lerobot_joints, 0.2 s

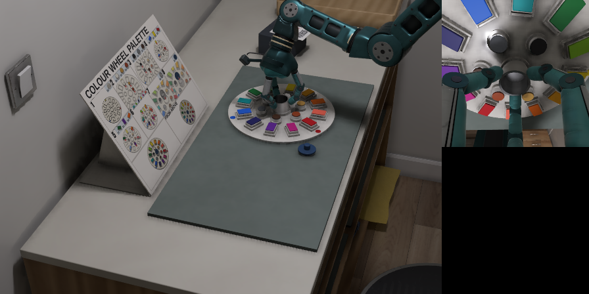R joints 14 27 75 35 -95 106, 534 -60 58, -5 -7 -100, -41 -91 8, 38, tips 0 -28 152, 23 13 152, -24 14 152. Torso joints 776. Base. Camera 104 1583 1121, 28 -76 -58, -94 -33 -3
{"j1.pos": 13.9, "j2.pos": 27.0, "j3.pos": 75.2, "j4.pos": 34.8, "j5.pos": -94.8, "j6.pos": 105.8, "grip.pos": 26, "thumb_x.pos": 0.0, "thumb_y.pos": -28.1, "thumb_z.pos": 151.8, "index_x.pos": 22.9, "index_y.pos": 13.2, "index_z.pos": 151.5, "middle_x.pos": -24.3, "middle_y.pos": 14.0, "middle_z.pos": 151.9, "t1.pos": 776.1, "forward.pos": 0.0, "left.pos": 0.0, "turn_left.pos": 0.0}

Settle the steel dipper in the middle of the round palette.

{"j1.pos": 14.5, "j2.pos": 26.6, "j3.pos": 75.3, "j4.pos": 36.3, "j5.pos": -94.3, "j6.pos": 105.1, "grip.pos": 16, "thumb_x.pos": 0.0, "thumb_y.pos": -20.3, "thumb_z.pos": 149.3, "index_x.pos": 14.4, "index_y.pos": 6.2, "index_z.pos": 148.0, "middle_x.pos": -12.7, "middle_y.pos": 7.9, "middle_z.pos": 147.3, "t1.pos": 776.0, "forward.pos": 0.0, "left.pos": 0.0, "turn_left.pos": 0.0}
